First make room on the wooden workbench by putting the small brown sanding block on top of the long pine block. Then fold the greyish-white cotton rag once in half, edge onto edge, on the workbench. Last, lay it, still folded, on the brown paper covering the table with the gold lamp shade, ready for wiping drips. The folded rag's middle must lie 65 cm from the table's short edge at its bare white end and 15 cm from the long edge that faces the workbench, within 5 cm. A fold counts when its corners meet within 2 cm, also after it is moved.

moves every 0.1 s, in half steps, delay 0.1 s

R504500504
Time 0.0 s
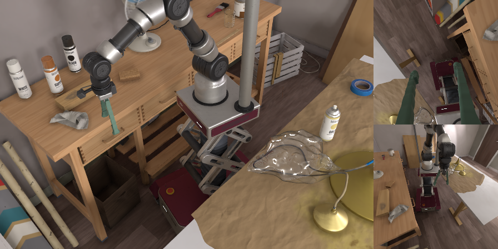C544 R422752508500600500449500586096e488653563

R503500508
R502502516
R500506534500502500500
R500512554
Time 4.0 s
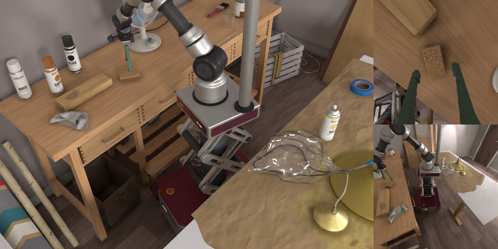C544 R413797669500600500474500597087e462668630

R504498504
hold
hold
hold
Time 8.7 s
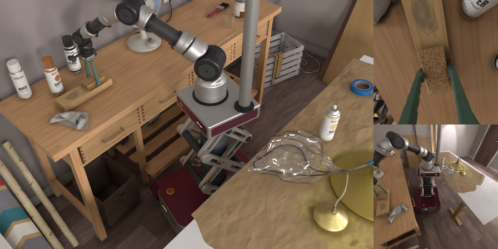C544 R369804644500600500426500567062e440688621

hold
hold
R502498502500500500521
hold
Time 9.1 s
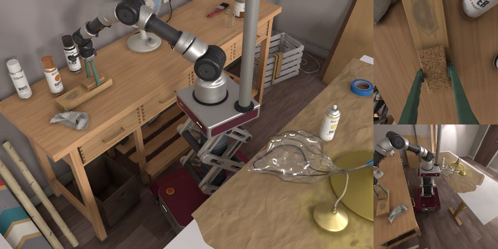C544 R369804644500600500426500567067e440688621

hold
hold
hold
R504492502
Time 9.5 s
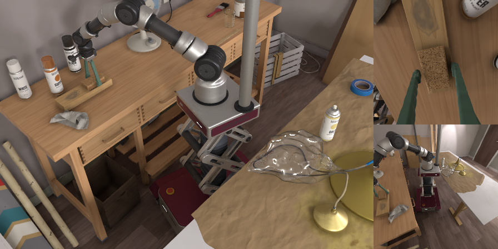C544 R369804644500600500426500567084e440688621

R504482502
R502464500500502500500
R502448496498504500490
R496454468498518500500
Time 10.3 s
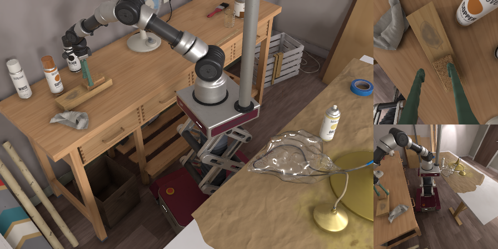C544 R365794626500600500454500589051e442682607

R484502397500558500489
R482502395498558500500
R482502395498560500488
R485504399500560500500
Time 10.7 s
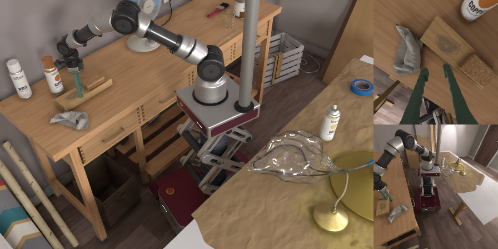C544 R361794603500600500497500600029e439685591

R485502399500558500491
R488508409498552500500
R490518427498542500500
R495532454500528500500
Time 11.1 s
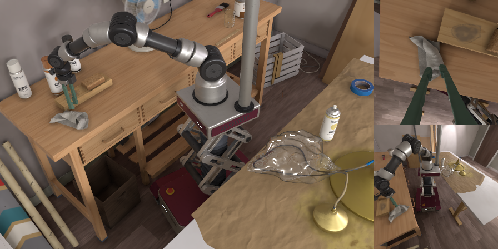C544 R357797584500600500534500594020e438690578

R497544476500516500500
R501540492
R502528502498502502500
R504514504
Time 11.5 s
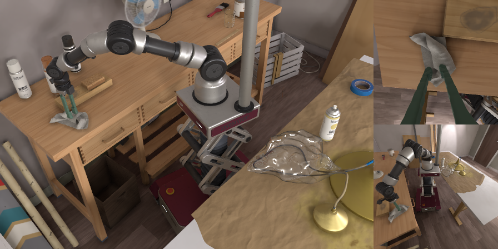C544 R356805580500600500541500591020e435695576

hold
hold
hold
hold
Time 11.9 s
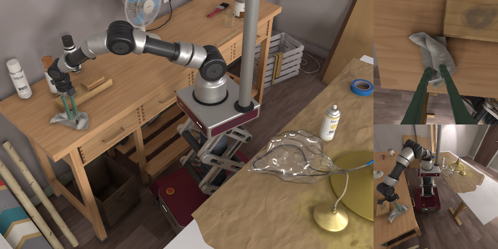C544 R356806580500600500541500591020e435695576

R504498504504492502500
R506498503510484503503
R511496505517472506500
R515496506523462507504
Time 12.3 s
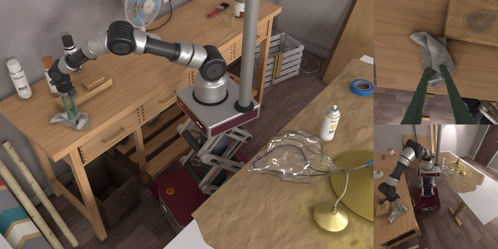C544 R357806581497600507530494595023e437693573

R515496506527456509500
R515496504529454509500
R515496506531454509500
R513494507529454509505
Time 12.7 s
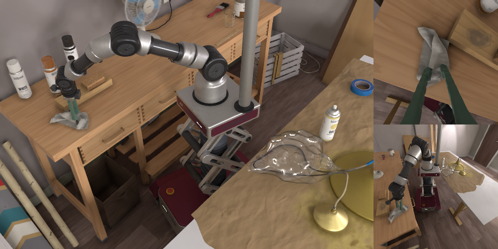C544 R360805582486596525497475597024e443689563

R513494507529454509500
R513496507529454509500
R513496505529454509500
R513494505529456509504
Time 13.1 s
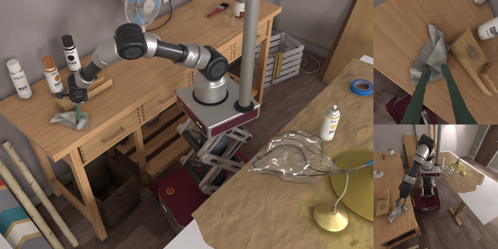C544 R362804583467587537464452580033e451686552

R515494506529456509500
R515496504529454511500
R513496505529454511500
R512496503527458509500
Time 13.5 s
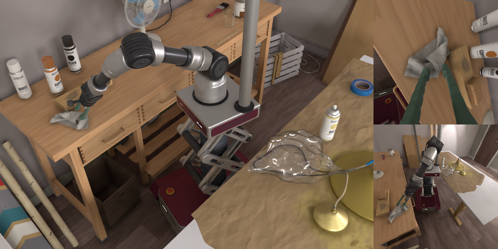C544 R365804583450577540446436556033e459689537

R508494503521468506500
R506496503515480504503
R504498504506490503500
hold
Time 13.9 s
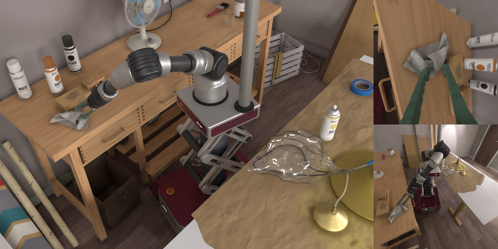C544 R366803583440571538440429538036e464695528

hold
hold
hold
hold
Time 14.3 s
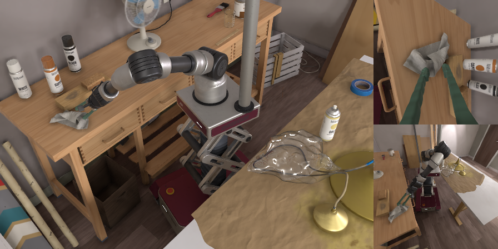C544 R366803584441571538441429538036e464695528

R498500504
R497504506
R495506507
R495506507
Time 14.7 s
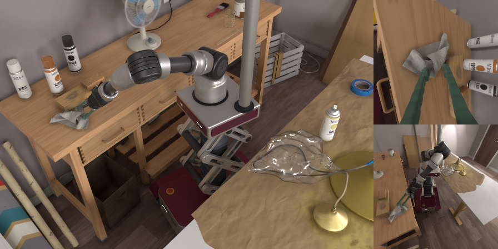C544 R364804584441571538441429539036e463696528

R495506507
R495506507
R495504507
R495504507
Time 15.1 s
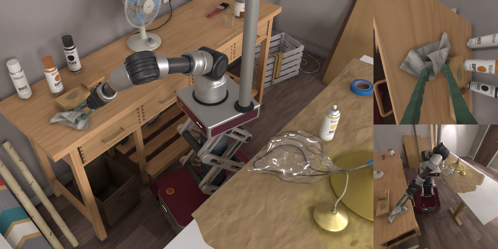C544 R363806585441571538441429539036e461698529

R495504507
R495506509
R497506506
R497506506
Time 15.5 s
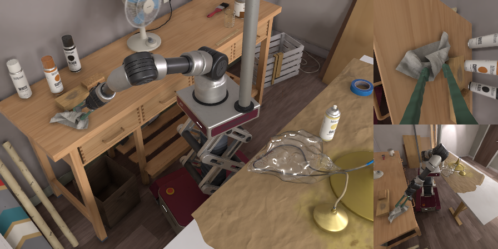C544 R361808587441571538441429539036e459699530

R495504507
R495504507
R495506507
R497506506
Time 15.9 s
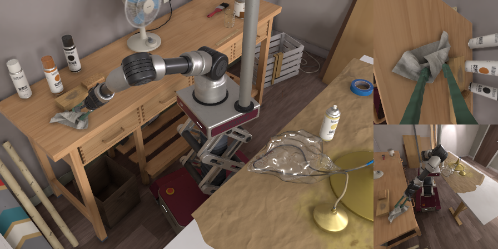C544 R359809588441571538441429539036e457701531

R498502504
hold
hold
hold
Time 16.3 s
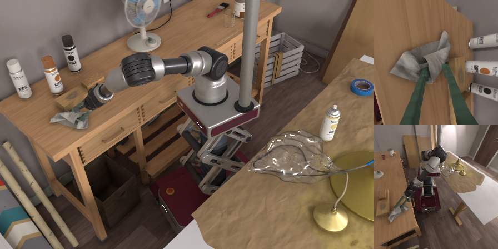C544 R359809588441571538441429539036e456701531

R502498502500500500464
hold
hold
hold
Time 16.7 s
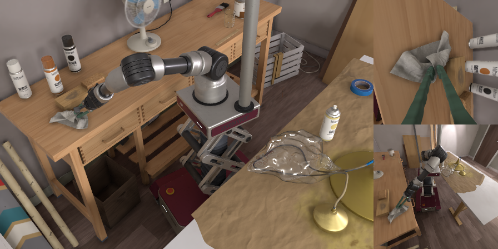C544 R359809588441571538440430539001e456701531

hold
hold
hold
hold
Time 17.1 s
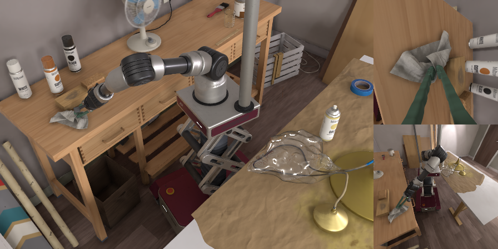C544 R359809588441571538440430539001e456701531

hold
hold
hold
hold
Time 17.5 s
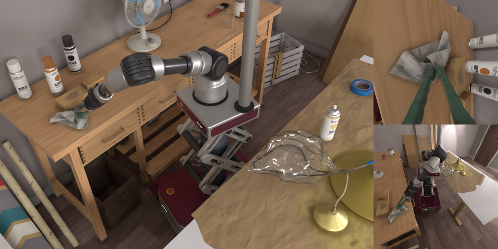C544 R359809588441571538440430539001e456701531

hold
hold
hold
hold
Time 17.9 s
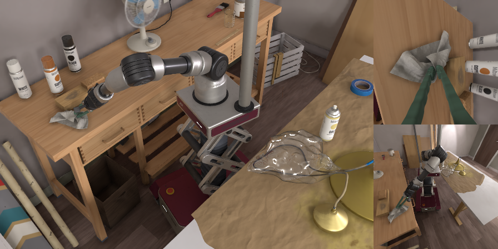C544 R359809588441571538440430539001e456701531

hold
hold
hold
hold
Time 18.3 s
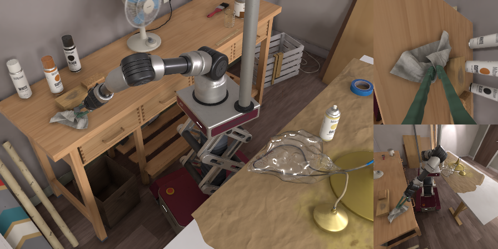C544 R359809588441571538440430539001e456701531

hold
hold
hold
hold
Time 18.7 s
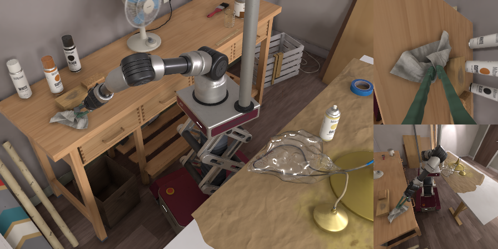C544 R359809588441571538440430539001e456701531

hold
hold
hold
hold
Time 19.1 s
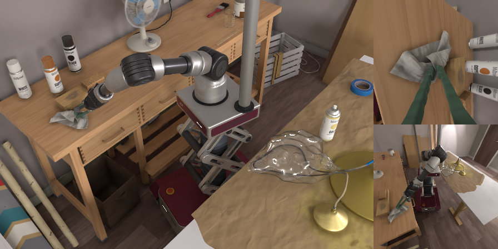C544 R359809588441571538440430539001e456701531

hold
hold
hold
R504494504496506498500
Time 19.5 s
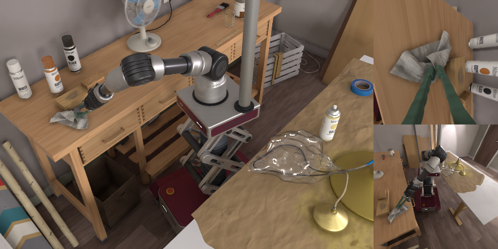C544 R359809588441571538441430539001e456701531

R509490507488514497500
R512484513477526496500
R514478517469534493500
R516474516465538492500
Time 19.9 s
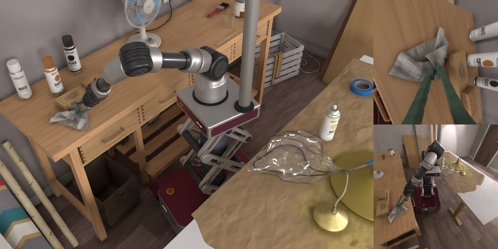C544 R361806590451579536449440562001e453690544

R518472516463540492500
R518474516463542492500
R520476516463542492500
R522478518467542492500
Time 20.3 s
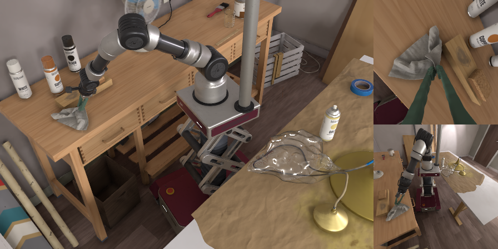C544 R364801593464589528468460586001e451677565

R526480517471544491500
R528482517475546493500
R530484519477548493500
R532488520479550492500e480518504
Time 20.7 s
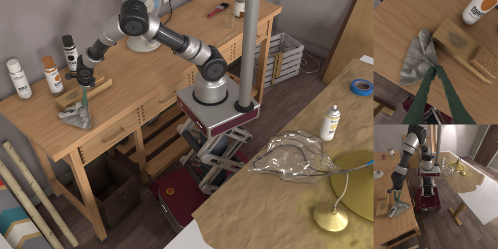C544 R371797597479596519504481598001e452672576

R534490520483550492500e480522498
R534490520483550492500e480522500
R535488522483552492500e480520504
R535488522483552492500
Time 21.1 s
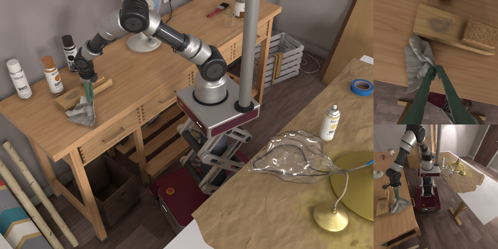C544 R377795601489598514536491593001e452671579

R534488520483552492500
R534490520483550492500
R532490519483546492500
R526492515487536493500
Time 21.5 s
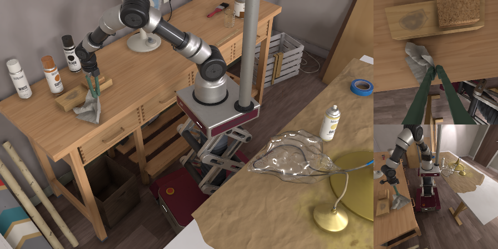C544 R384793605499600502570499571001e452670584

R517494510491524495500
R511496507498512498500
R504498504500504500500
hold
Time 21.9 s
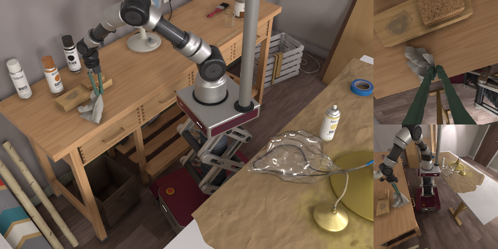C544 R386793605500600500576500565001e453669586

R502498502
hold
hold
hold
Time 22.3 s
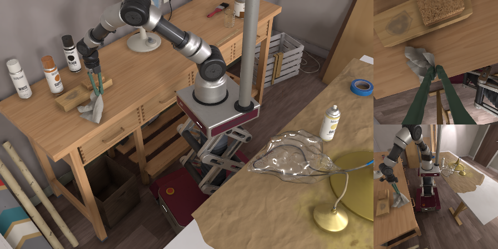C544 R386792605500600500575499566001e453669586

hold
hold
hold
hold
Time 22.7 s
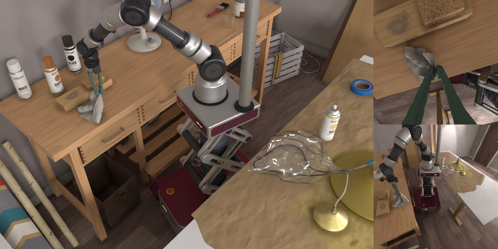C544 R386792605500600500575499566001e453669586

R502488504500504500500
R503476508500508500500
R503456512498514500500
R504442518498520500500
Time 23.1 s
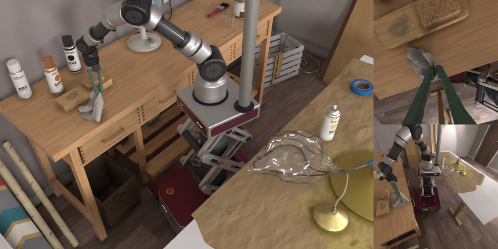C544 R386787607500600500579500561001e455667586

R507434525500524500500
R514432533500526500500
R521438542500526500500
R528446549500526500500
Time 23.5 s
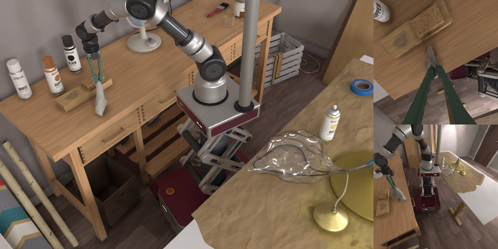C544 R388774613500600500589500545001e461662587

R532456551500526500500
R532462549500524500500
R527474539500516498500
R517484526500510498500
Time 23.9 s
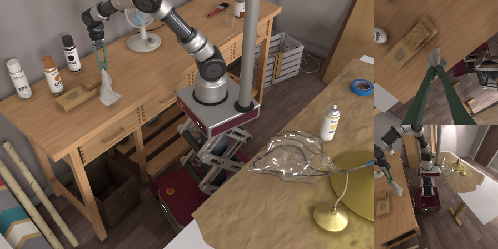C544 R394766623500600499595500530001e466658590

R508492513
hold
hold
hold
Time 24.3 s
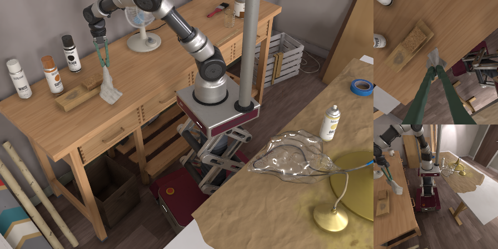C544 R395765624500600500596500528001e467657591

hold
hold
hold
hold
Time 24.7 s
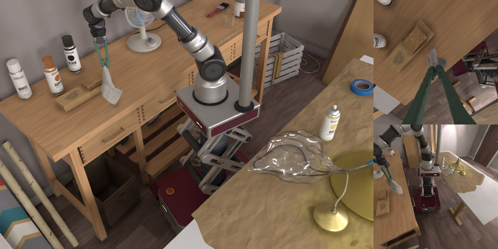C544 R395765624500600500596500528001e467657591

hold
hold
hold
hold
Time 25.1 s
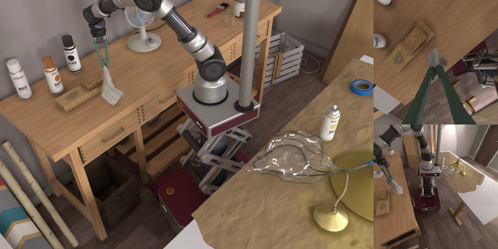C544 R395765624500600500596500528001e467657591

hold
hold
hold
hold
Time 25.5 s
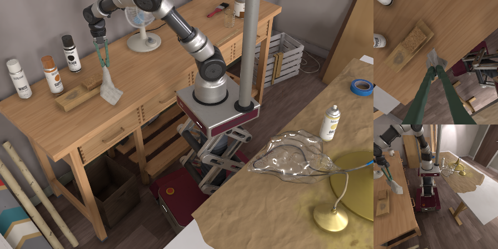C544 R395765624500600500596500528001e467657591

hold
hold
hold
hold
